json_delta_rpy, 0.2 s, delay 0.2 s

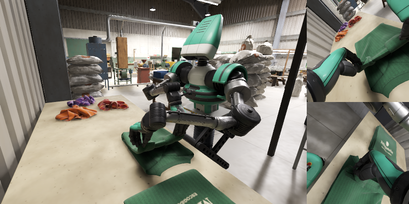R 363 201 919, 0 -16 -99, 1 99 -16, 0, tips 15 35 124, 22 48 125, 3 48 126, -13 47 121, -28 49 109. L 560 205 919, 0 -15 -99, 0 99 -15, 0, tips 13 -44 123, 23 -54 124, 4 -56 125, -13 -50 122, -28 -52 109. Base. Camera 791 702 1268, -46 -84 -29, -88 48 1

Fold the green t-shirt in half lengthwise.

{"right": {"position": {"x": 0.3, "y": 8.6, "z": -18.0}, "rotation": {"roll": -1.0, "pitch": 0.3, "yaw": 0.0}}, "left": {"position": {"x": -0.4, "y": 8.2, "z": -17.4}, "rotation": {"roll": -0.8, "pitch": 0.1, "yaw": 0.0}}}
